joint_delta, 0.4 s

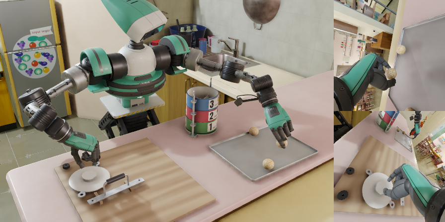R joints 71 69 -44 75 112 -97 -70, 495 -410 79, -1 1 -100, 21 98 1, 12, tips 15 27 125, 15 66 125, 6 43 74, -10 40 66, -22 39 60. L joints 87 34 -64 67 55 -63 -13, 728 229 71, 26 36 -90, -81 58 0, 20, tips 15 -23 124, 15 -72 126, 6 -44 71, -10 -41 63, -22 -40 57. Torso joints 226. Base. Camera 1362 -645 701, -76 47 -45, 53 85 -1

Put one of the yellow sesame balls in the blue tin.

R499500500500500501499501t500500500i500500500m500500501r500500500l500500500 L511600506762475353679485t500496499i500505499m500500501r500500500l500500500 B500500500
